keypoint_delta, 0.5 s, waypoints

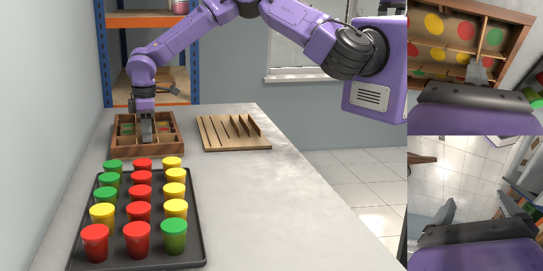R 709 124 1521, 0 100 0, -85 0 -53, 94. L -166 385 1033, 0 100 0, 17 0 -98, 2. Base. Camera 425, 0 35 94, 100 1 0

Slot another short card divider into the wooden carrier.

R500500500 L500506500503500482497500518 B500500500
